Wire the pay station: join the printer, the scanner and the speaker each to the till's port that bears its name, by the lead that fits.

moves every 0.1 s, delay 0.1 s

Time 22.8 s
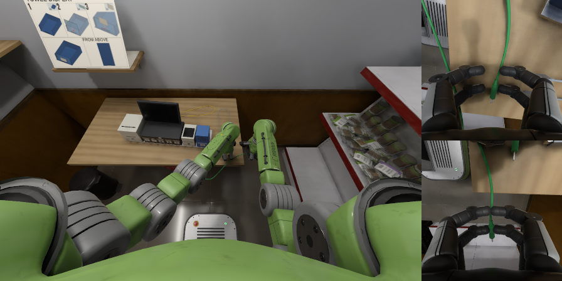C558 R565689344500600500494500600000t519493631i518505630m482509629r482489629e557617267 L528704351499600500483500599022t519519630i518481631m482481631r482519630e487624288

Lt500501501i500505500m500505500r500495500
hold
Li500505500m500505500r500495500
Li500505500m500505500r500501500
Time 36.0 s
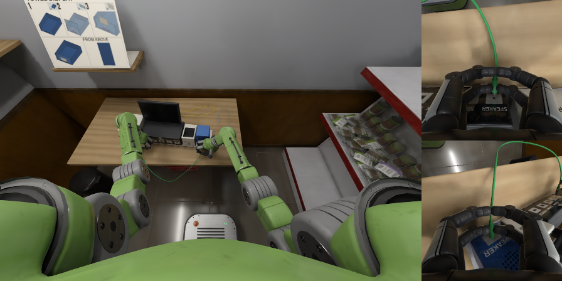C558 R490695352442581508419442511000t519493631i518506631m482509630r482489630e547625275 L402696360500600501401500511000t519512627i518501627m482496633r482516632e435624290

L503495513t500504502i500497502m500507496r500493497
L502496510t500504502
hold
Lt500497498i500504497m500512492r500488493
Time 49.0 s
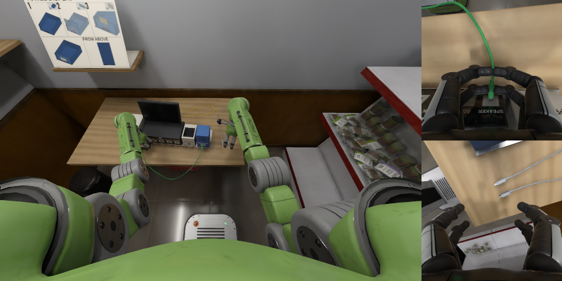C558 R534672360500600500532500595088t518446646i518550647m482550647r482451647e548604284 L401696359499600500401499511000t518505629i518496629m482490629r482510628e434624290

Rt500508500i500488500m500488500r500512500 L501499503
Rt500508500i500488500m500488500r500512500
Rt500508500i500488500m500488500r500512500
Rt500509500i500488500m500488500r500512500
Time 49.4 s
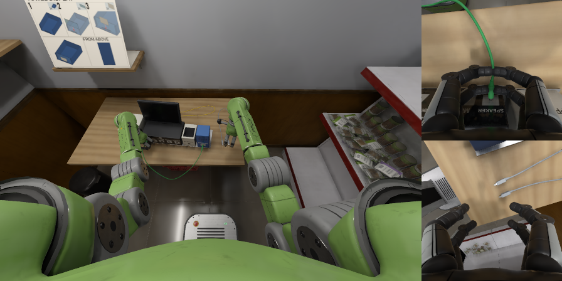C558 R534672360500600500532500595063t518456646i518535647m482534647r482467647e548604284 L401696359499600500401499511000t518505629i518496629m482490629r482510628e434624290

Rt500509500i500488500m500488500r500512500
Rt500512500i500488500m500488500r500512500
Rt500512500i500489500m500489500r500506500
Rt500512500i500495500m500495500r500505500
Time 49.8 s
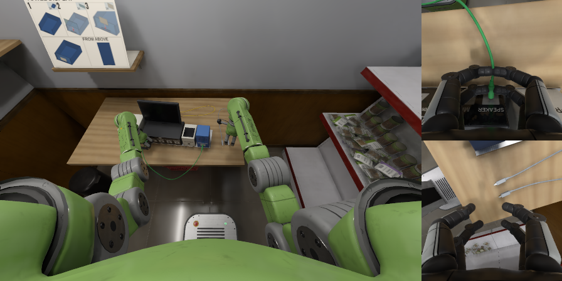C558 R534672360500600500532500595036t518470646i518522647m482521647r482478647e548604284 L401696359499600500401499511000t518505629i518496629m482490629r482510628e434624290

Rt500512500i500495500m500496500r500504500
Rt500502500i500496499m500496499r500505499
Rt500509497i500482494m500482494r500518494
Rt500503500i500499500m500499500r500501500
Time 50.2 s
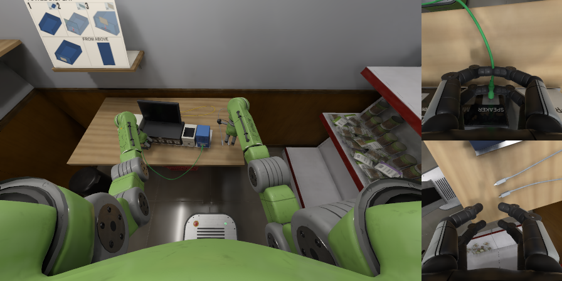C558 R534672360500600500532500595017t518479645i518512644m482511644r482488644e548604284 L401696359499600500401499511000t518505629i518496629m482490629r482510628e434624290

Rt500508498i500492497m500492497r500508497 L501498501
Rt500499502i500508503m500509503r500492503 L502498505
Rt500500501r500494502 L502498509
L502497511
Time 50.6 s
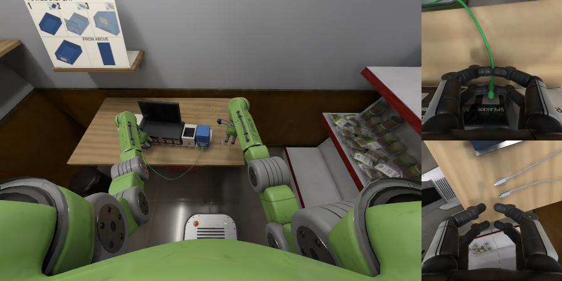C558 R534672360500600500532500595018t518481646i518515646m482515646r482485646e548604284 L401696361499600499401499511000t518505629i518496629m482490629r482510628e434623292

L502497512
hold
Ri500501500
Lr500477484
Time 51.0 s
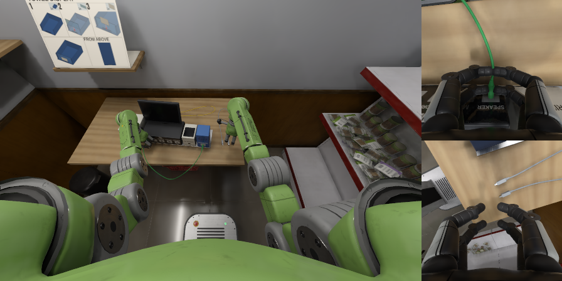C557 R534672360500600500532500595021t518481647i518518647m482518647r482482647e548604285 L401696363499600500401499511000t518505629i518496629m482490629r482510628e434622294

R501500500
hold
L502496506
L501497503
L501497500
L501497499
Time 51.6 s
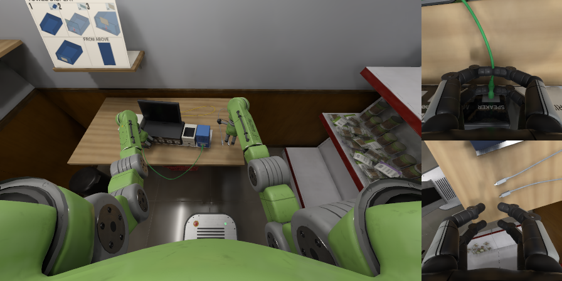C558 R534672360500600500532500595021t518481647i518518647m482518647r482482647e549604284 L401696362499600500401499511000t518505629i518496629m482490629r482510628e434622292

L501497498
hold
hold
Lt500486490i500522483m500523484r500477485
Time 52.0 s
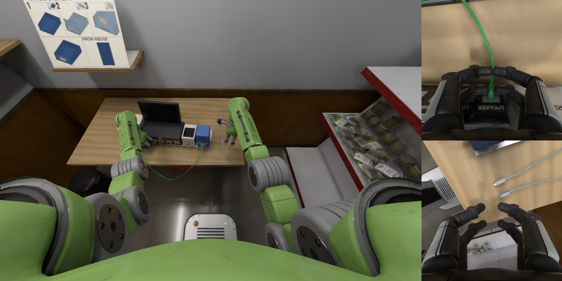C558 R534672359500600500532500595021t518481647i518518647m482518647r482482647e549604283 L401696360499600500401499510000t518505629i518496629m482490629r482510628e434623291

Lt500494495i500512491m500515491r500486492
Lt500506500i500496499m500500499r500500499
Lt500513502i500486502m500492502r500509502
Lt500514502i500484502m500491501r500510502
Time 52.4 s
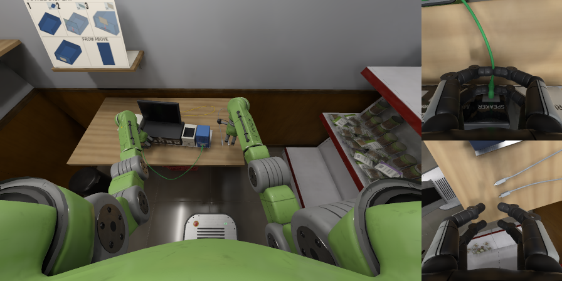C558 R534672359500600500532500595021t518481647i518518647m482518647r482482647e548604283 L401695361499600500401499510009t518514630i518489629m482486630r482514630e434623291

Lt500510501i500485502m500491501r500510502
Lt500503500i500494501m500496500r500504501
Li500499500m500499500
R500500499500502500500 L500495498m500501500r500499500
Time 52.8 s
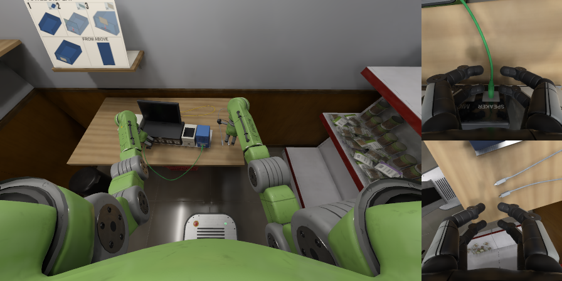C558 R534672359500600500532500595021t518481647i518518647m482518647r482482647e548604283 L401695361499600500401499511024t518520631i518480631m482480631r482520631e434623291

R499501499500510500500e499503503 L500481495
R497503500500519500500e498505503 L503467490500500499500e502499492
R495504500500527500500 L511459480501501496500e506505482
R494505500500532500500 L523461470502503492500
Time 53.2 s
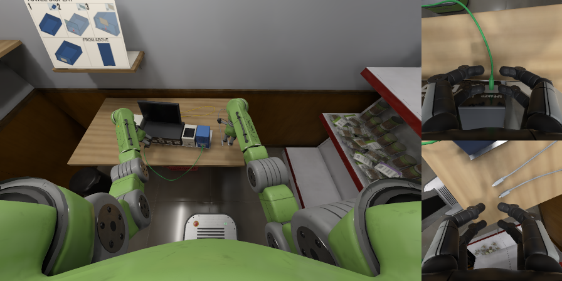C558 R532675360500600499558501581021t518481647i518518647m482518647r482482647e548606284 L404683355502600502401502511023t518519631i518480631m482481631r482519631e436625286

R493505500501536500500e497506503 L538470467503505487500
R493506500501537500500 L551482467503507483500
R493506500501537500500 L557488470502507481500
R492507501500536500500e496501505 L557491471502506481500e508500486
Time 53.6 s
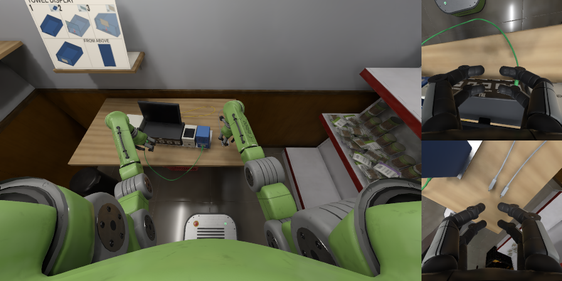C558 R530678361500600500588500547021t518481647i518518647m482518647r482482647e546607286 L421677345521598506404520519023t518519631i518481631m482481631r482519631e442628273

R491512501500533500500e496508504 L553492474502506482500
R491516501501527500500e496510504 L547494477502505484500e508502485
R493520499501516500500 L538495481501504486500
R495518499501507501500 L527496486500502490500
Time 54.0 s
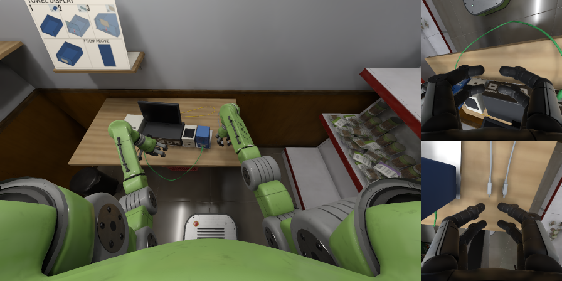C558 R526685361501600500599500510021t518481647i518518647m482518647r482482647e545610287 L442674335543590506412540527023t518519631i518481631m482481631r482519631e447629263

R497511499 L515497492500501494500
hold
hold
R501499499500500500500
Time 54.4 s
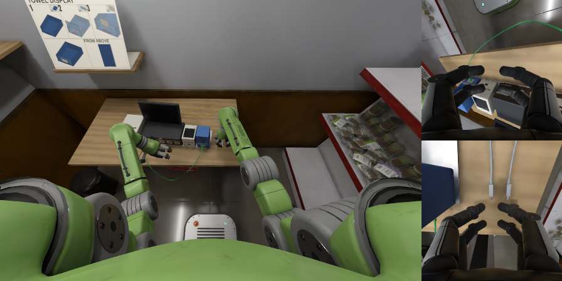C558 R525687361500600500600500509021t518481647i518518647m482518647r482482647e544611287 L444673334546589506414543527023t518519631i518481631m482481631r482519631e448629261

hold
hold
Lt500503504i500497504m500497504r500503504
Lt500515512i500483513m500483513r500517513
Lt500532517i500463517m500463517r500537517
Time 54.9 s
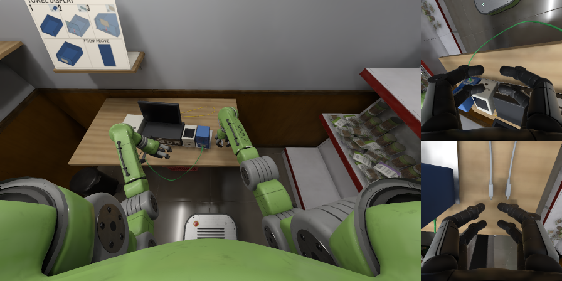C558 R525687361500600500600500509021t518481647i518518647m482518647r482482647e544611287 L444673334546588506414543527031t518523635i518476635m482477635r482524636e448629261

Lt500543513i500452512m500452512r500548512
Lt500536505i500465504m500464504r500535504
Lt500525498i500478498m500477498r500522498
Lt500512498i500491498m500491498r500509498
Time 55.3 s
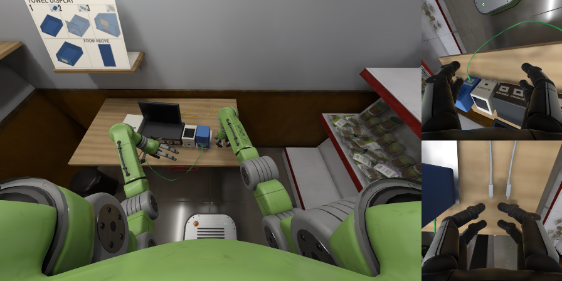C558 R525687361500600500600500509021t518481647i518518647m482518647r482482647e544611287 L445673334546588506414543527125t518570647i518429647m482429647r482571647e448629261

hold
hold
R500511499 L511500499499501496500t500498500i500502500m500501500r500499500
R500523499500501500500 L523501500498502492500t500488500i500508500m500507500r500493500
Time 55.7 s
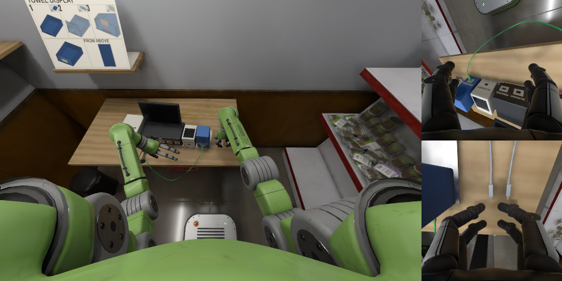C558 R525688361500600500600500509021t518481647i518518647m482518647r482482647e544612288 L446673334548588505415545527126t518573647i518426646m482427646r482574647e448629261

R500529499 L534501502497503488500t500487500i500513500m500512500r500488500
R501526500 L540501503497503485500t500489500i500512500m500512500r500489500
R501521499 L540501502497502485500t500493500i500512500m500511500r500489500
R501515498 L536501501497502486500t500495500i500512500m500511500r500489500
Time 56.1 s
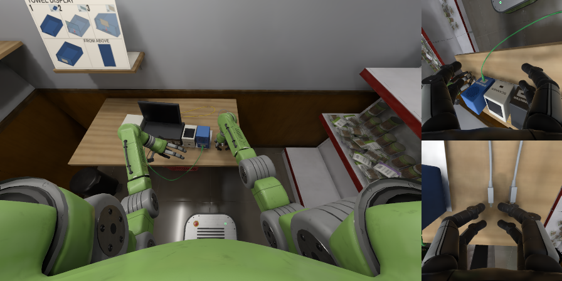C558 R525700361500600499600500508021t518481647i518518647m482518647r482482647e544615289 L463674335565576499427563528100t518558647i518442647m482442647r482559647e449628263

R500507498 L529500501498502489500t500496500i500512500m500512500r500489500
L522500500498501492500t500495500i500512500m500511500r500489500
L513500499499501495500t500494500i500512500m500512500r500489500
Lt500492500i500512500m500512500r500489500
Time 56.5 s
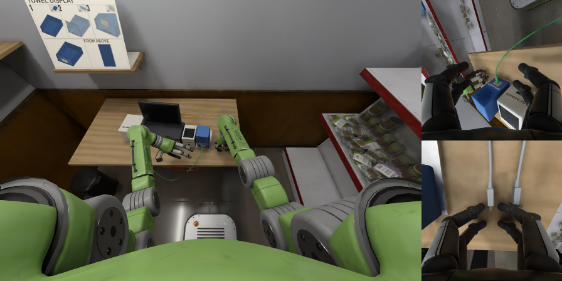C558 R525701361500600500600500508021t518481647i518518647m482519647r482482647e544616290 L471674336572569496434570528082t518553647i518455647m482453647r482548647e449629265

Lt500492500i500512500m500512500r500489500
R501501499500501500500 Lt500491500i500505500m500511500r500488500
Lt500491500i500505500m500505500r500495500
Lt500491500i500504500m500504500r500495500
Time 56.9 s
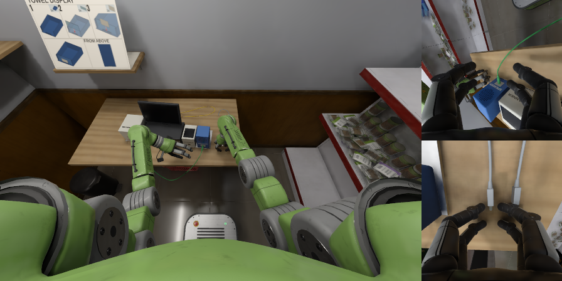C558 R525701361500600500600500508021t518481647i518518647m482519647r482482647e544616290 L471674336573569496435571528062t518542647i518464647m482466647r482535647e449629265

Lt500490500r500497500
Lt500494499i500512498m500513498r500487498
Rr500499500 L500500500t500498500i500501500m500501500r500498500
Lt500496499i500504499m500504499r500495499
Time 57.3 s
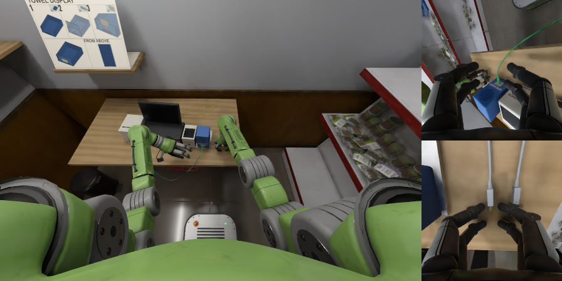C558 R525701362500600500600500508021t518481647i518518647m482518647r482482646e544615290 L471674336573569496435571528046t518534647i518472646m482472646r482528646e449629265

Lt500498500i500495501m500495501r500504501
Lr500503500
Ri500501500
hold
R500501498t500505500i500496500m500495500r500504500
R500501497
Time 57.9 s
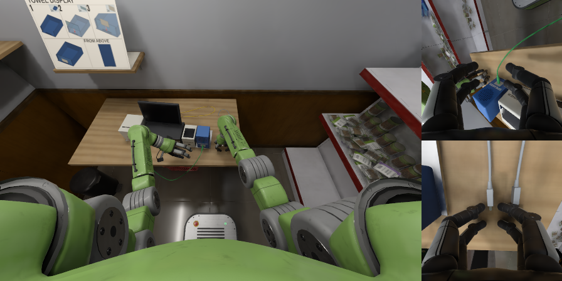C558 R525701361500600500600500508020t518482647i518518646m482518647r482482646e544616290 L471674336573569496435571528048t518532646i518468647m482469647r482532646e449629265

Rt500505500r500505500
Rt500505500i500495500m500495500r500505500
Rt500505500i500495500m500495500r500504500
Rt500505500r500505500
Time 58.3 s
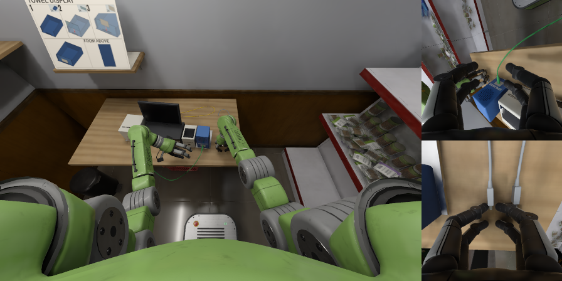C558 R525701361500600500600500508008t518489647i518513647m482513646r482487646e544616290 L471674336573569496435571528048t518532646i518468647m482468647r482532646e449629265

Rt500505500i500495500m500495500r500505500
Rt500505500i500495500m500495500
Rt500500499i500499500m500495500r500505500
Rt500499500m500495500r500505500
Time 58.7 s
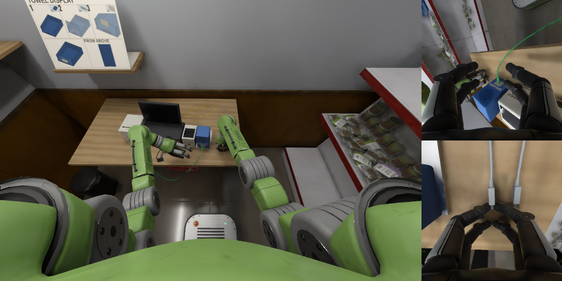C558 R525701361500600500600500508003t518492647i518510647m482507647r482492647e544616289 L471674336573569496435571528048t518532646i518468647m482468647r482532646e449629266

Rt500511494i500484492m500486493r500514493
Rt500523488i500470483m500473483r500527483
R502493499500499500500t500530481i500460472m500463471r500537471
R505478500500497500500
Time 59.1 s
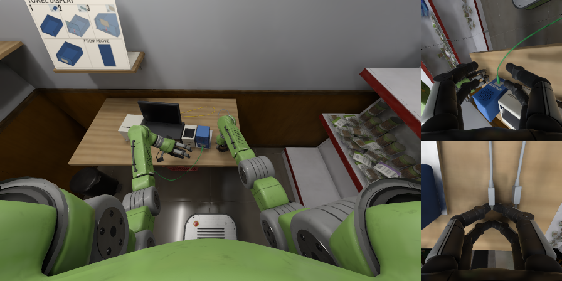C558 R525699361500600500600500509000t518494646i518508646m482505645r482495645e544616289 L471674336573569496435571528048t518532646i518468647m482468647r482532646e449629265

R508465502501488499500m500464473r500535473
R512462502500475498500t500527483r500535474
R514467502500464498500
R515474503501459497500
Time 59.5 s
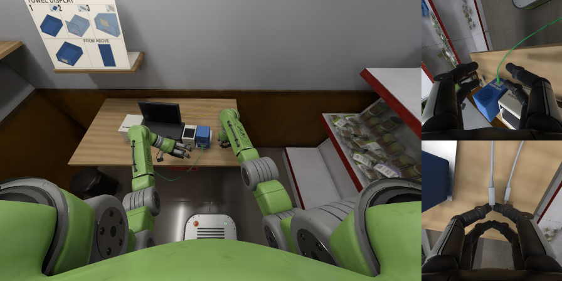C558 R529687362502600501592498538000t518495646i518508646m482504645r482495645e545612287 L471674336573569496435571528048t518532646i518468647m482468647r482532646e449629265

R512482501502458496500e503506493
R509486500504458495500 Le500498501
R506491497505458495500
R503493496508459495500
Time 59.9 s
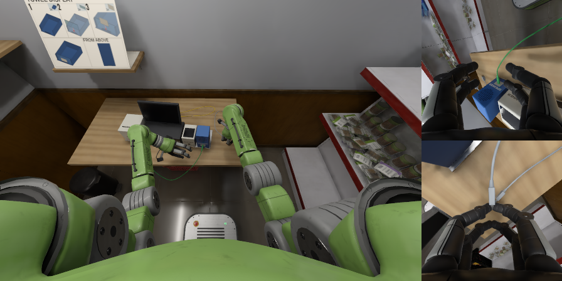C558 R533680363505599509554490583000t518495646i518508646m482504645r482495645e547615281 L471674336573569496435571528048t518532646i518468647m482468647r482532646e449628265

R502498493509459495500
R501498493511459497500
R501498493512459499500 L506500500
R500499493513459500500 L514500501
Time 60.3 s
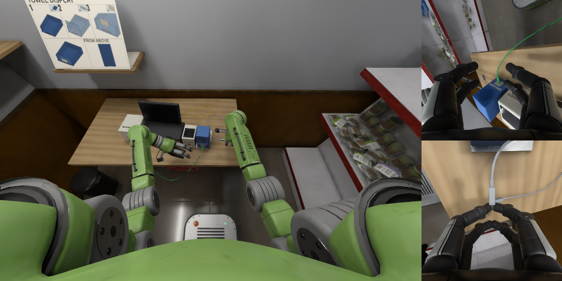C558 R533680361499597525500475597000t518495646i518508646m482504645r482495645e550621270 L471674337573568496435571528048t518532646i518468647m482468647r482532646e449628266

R498500492513460502500e510517471 L524500502
R496500491514461505500e510517473 L531499502e508502497
R493501491516461508500 L538499503
R490501491516462510500 L542499504
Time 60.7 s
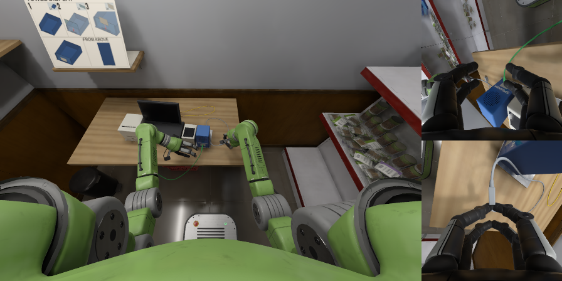C558 R531678359475589538452455575000t518495646i518508646m482504645r482495645e554627258 L483673338573569496435571528048t518532646i518468647m482468647r482532646e452628265

R489503490515464512500 L542500504
R490501492512467513500 L540500503
R491502494509473512500 L536499503
R493502495506478510500 L532500503
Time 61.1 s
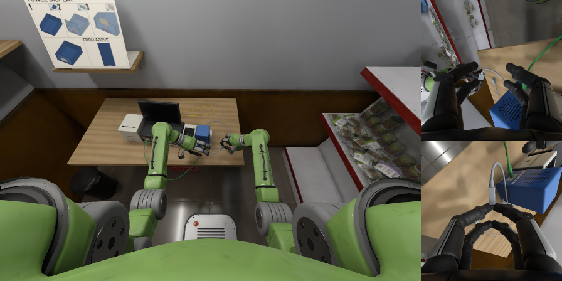C558 R525679355444576533435435539000t518495646i518508646m482504645r482495645e556630257 L500673340572569496435570528048t518532646i518468647m482468647r482532646e456629266

R495501496504485507500 L526500502
L520499501
L513499500
L506499499
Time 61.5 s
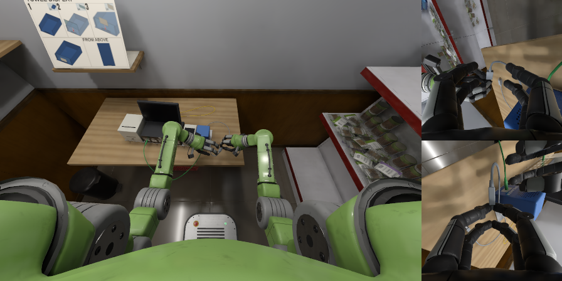C558 R524679354435571528435429528000t518495646i518508646m482504645r482495645e557630260 L509673341572569496435570528048t518532646i518468647m482468647r482532646e458629266

hold
hold
hold
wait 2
R499499498 L499500499
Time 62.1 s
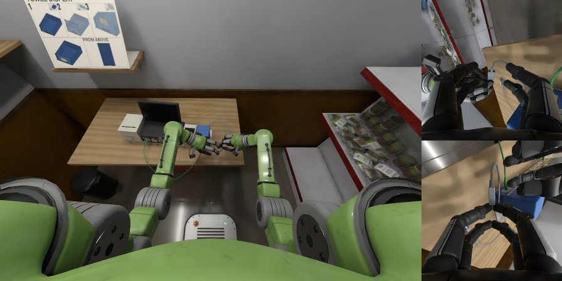C558 R524679354435571528435430528000t518495646i518508646m482504645r482495645e557630260 L509673341573569496435571528048t518532646i518468647m482468647r482532646e458629266

hold
hold
hold
L506505499502502498500t500497500i500503500m500503500r500497500
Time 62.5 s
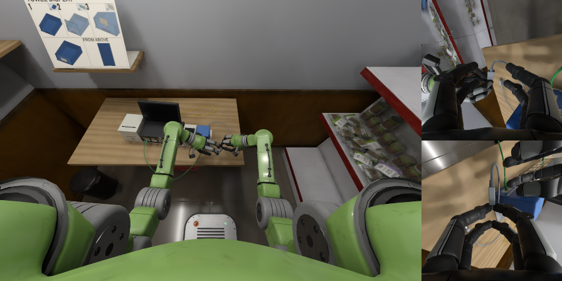C558 R524679354435571528435430528000t518495646i518508646m482504645r482495645e557630260 L509673341573568496435571528048t518532646i518468647m482468647r482532646e458629267

L512511500504504497500t500492500i500509500m500509500r500492500
L514514499503504497500t500488500i500512500m500513500r500488500
L513512499502502498500t500488500i500512500m500513500r500488500
L510509499t500489500i500512500m500508500r500488500
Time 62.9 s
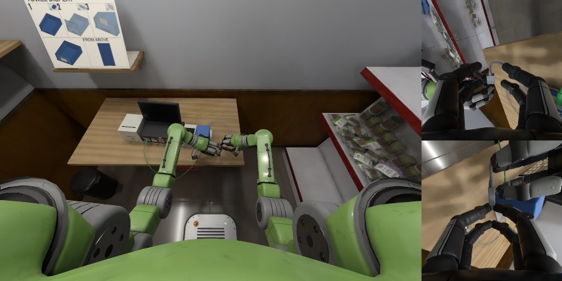C558 R524679354435571528435430528000t518495646i518508646m482504645r482495645e557630259 L514679341575566495439572534024t518520647i518480647m482481647r482520647e459631268

L508506499t500495500i500506500m500506500r500495500
L504503498t500496500i500505500m500501500r500495500
R499499499 Lt500493497i500510496m500512496r500491497
Lt500485494i500520491m500522490r500480491
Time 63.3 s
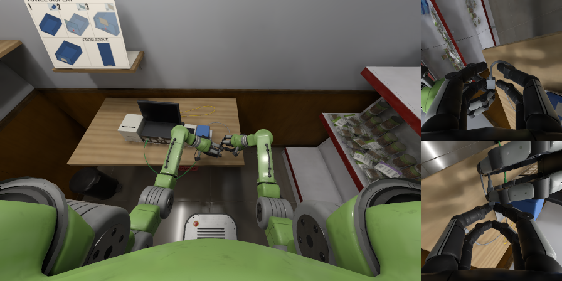C558 R524679354435571528435430528000t518495646i518508646m482504645r482495645e557630260 L516680341575566495439572534012t518514646i518486646m482484647r482515646e459632268

L500500499t500482492i500526487m500529486r500474487
Lt500489495i500516492m500524489r500478490
Lt500508504i500491504m500500501r500500501
Lt501510504i500488505m500499501
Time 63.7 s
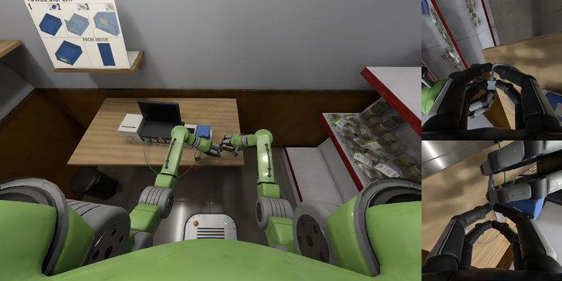C558 R524679354435571528435430528000t518494646i518508646m482504645r482495645e557630260 L516680341575566495439572534001t518510645i518493644m482486647r482515646e459632268

Lt501510504i500487505r500500501
Lt501507502i500494502
Li500501500r500498500
Li500503499
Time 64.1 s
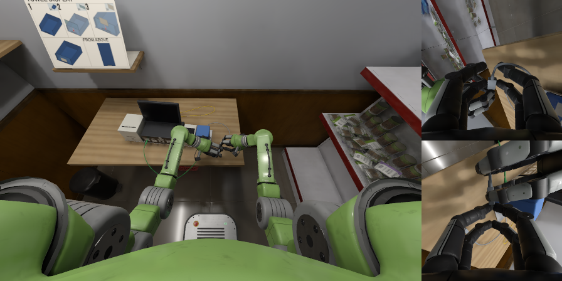C558 R524679354435571528435430528000t518494646i518508646m482504645r482495645e557630260 L516680341575566495439572534017t519518648i518485647m482485647r482516648e459632268

Rt500521488i500469481m500472482r500528482 Lt500496500i500505499
Rt500507497i500488495m500489495r500510495 Lt500493499i500507499r500498499
Rt500499500i500501500m500501500r500499500 Lt499492499
Rt500499500 Lt500493499i500505500
Rt500499500i500502500m500502500r500499500 Lt500494499i500505500
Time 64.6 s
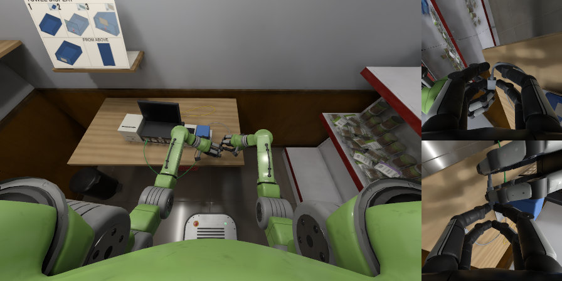C558 R523679354435571528435430528002t518492646i518510646m482507646r482493646e557630260 L516680341575566495439572534003t518510647i518491646m482485647r482516647e459632268

R500500499t500498499i500502499m500502499r500499499 Lt500495499i500505500
Rt500495500i500505500m500506500r500495500 Lt500495500i500505500
Rt500489500i500509500m500510501r500491501 Lt500495500i500506500
Rt500491500r500491501 Lt500494499i500507499
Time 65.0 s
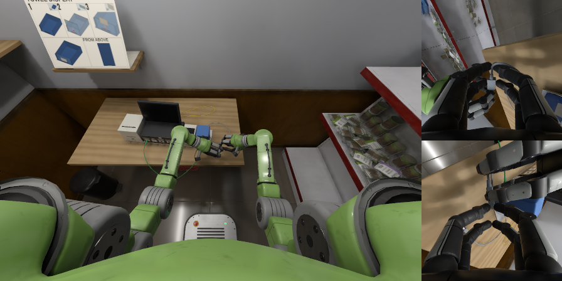C558 R524679354435571528435430528008t518489646i518513646m482510645r482491645e557630260 L516680341575566495439572534000t519507647i518493648m482485647r482516647e460632268

Rt500495500i500504500r500493501 Lt500493497i500511495m500509497r500491497
Rm500503500 Lt500481489i500527484m500526488r500474488
Rm500502500 Lt500471481i500539471m500539476r500461476
R501498498 Lt500470479i500541467m500542472r500458472
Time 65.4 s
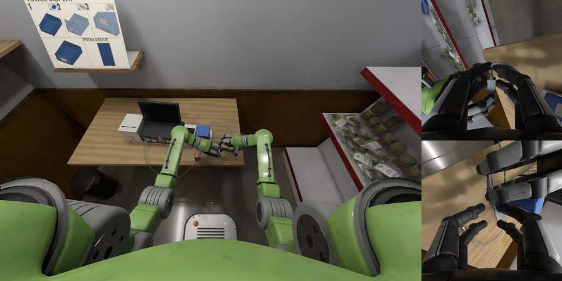C558 R524679354435571528435430528021t518482646i518519646m482517646r482483646e557630260 L516680341575566495439572534000t519505647i518495647m482486647r482514647e460632268

R509489495r500499500 Li500541469r500459473
R518480492500503500500 Lt500472481
R524477493498514497500
R524481496496526494500
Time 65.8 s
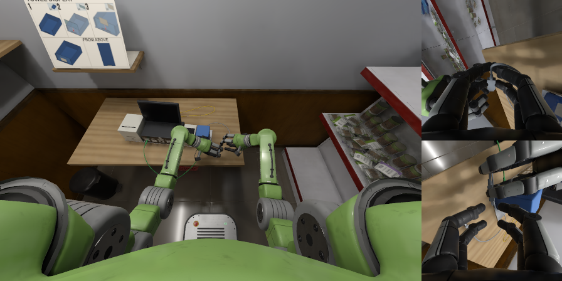C558 R530673352439572532436431534021t518482646i518519646m482518646r482482646e557629255 L516680341575566495439572534000t519504646i518495647m482487646r482513646e459632267

R518489502495534493500 Li500541468
R511497506494537493500
R507502509492539494500
R506503511492539495500
